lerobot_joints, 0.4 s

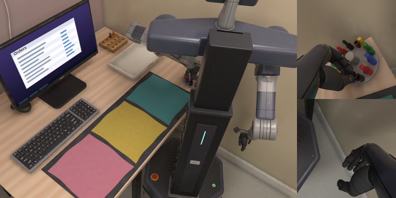R joints -5 -49 19 81 52 -21 -53, 62 -290 504, -30 1 -96, 96 0 -30, 30, tips 15 24 125, 21 69 125, 4 69 125, -12 70 122, -28 72 109. L joints 32 63 -130 134 5 -89 95, 272 44 809, 3 1 -100, -93 38 -3, 4, tips 15 -38 125, 24 -58 125, 6 -56 126, -10 -43 56, -22 -41 51. Torso joints 529. Base. Camera -862 182 1843, 66 6 -74, 13 -99 4
{"right_j1.pos": -5.0, "right_j2.pos": -49.0, "right_j3.pos": 18.9, "right_j4.pos": 80.9, "right_j5.pos": 52.2, "right_j6.pos": -20.7, "right_j7.pos": -52.6, "right_grip.pos": 31, "right_thumb_x.pos": 15.2, "right_thumb_y.pos": 24.3, "right_thumb_z.pos": 124.6, "right_index_x.pos": 20.8, "right_index_y.pos": 69.0, "right_index_z.pos": 125.5, "right_middle_x.pos": 4.3, "right_middle_y.pos": 69.3, "right_middle_z.pos": 125.2, "right_ring_x.pos": -12.1, "right_ring_y.pos": 70.2, "right_ring_z.pos": 121.6, "right_little_x.pos": -27.5, "right_little_y.pos": 72.1, "right_little_z.pos": 109.4, "left_j1.pos": 31.6, "left_j2.pos": 62.6, "left_j3.pos": -129.7, "left_j4.pos": 134.5, "left_j5.pos": 4.7, "left_j6.pos": -89.1, "left_j7.pos": 94.5, "left_grip.pos": 4, "left_thumb_x.pos": 15.3, "left_thumb_y.pos": -38.4, "left_thumb_z.pos": 124.6, "left_index_x.pos": 23.6, "left_index_y.pos": -57.8, "left_index_z.pos": 124.9, "left_middle_x.pos": 5.8, "left_middle_y.pos": -56.1, "left_middle_z.pos": 125.5, "left_ring_x.pos": -9.8, "left_ring_y.pos": -43.1, "left_ring_z.pos": 55.7, "left_little_x.pos": -21.7, "left_little_y.pos": -41.5, "left_little_z.pos": 50.9, "t1.pos": 529.0, "forward.pos": 0.0, "left.pos": 0.0, "turn_left.pos": 0.0}

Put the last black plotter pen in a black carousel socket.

{"right_j1.pos": -5.0, "right_j2.pos": -49.0, "right_j3.pos": 18.9, "right_j4.pos": 80.9, "right_j5.pos": 52.2, "right_j6.pos": -20.7, "right_j7.pos": -52.6, "right_grip.pos": 31, "right_thumb_x.pos": 15.3, "right_thumb_y.pos": 24.3, "right_thumb_z.pos": 124.6, "right_index_x.pos": 20.8, "right_index_y.pos": 68.6, "right_index_z.pos": 125.3, "right_middle_x.pos": 4.3, "right_middle_y.pos": 69.5, "right_middle_z.pos": 125.7, "right_ring_x.pos": -12.2, "right_ring_y.pos": 70.8, "right_ring_z.pos": 121.6, "right_little_x.pos": -27.0, "right_little_y.pos": 72.5, "right_little_z.pos": 109.4, "left_j1.pos": 31.6, "left_j2.pos": 61.9, "left_j3.pos": -131.1, "left_j4.pos": 132.7, "left_j5.pos": 4.0, "left_j6.pos": -88.2, "left_j7.pos": 94.7, "left_grip.pos": 0, "left_thumb_x.pos": 16.1, "left_thumb_y.pos": -45.9, "left_thumb_z.pos": 122.4, "left_index_x.pos": 22.7, "left_index_y.pos": -53.6, "left_index_z.pos": 123.4, "left_middle_x.pos": 5.8, "left_middle_y.pos": -53.0, "left_middle_z.pos": 124.3, "left_ring_x.pos": -9.9, "left_ring_y.pos": -43.3, "left_ring_z.pos": 55.3, "left_little_x.pos": -21.1, "left_little_y.pos": -40.7, "left_little_z.pos": 51.4, "t1.pos": 529.0, "forward.pos": -0.1, "left.pos": 0.0, "turn_left.pos": 0.0}
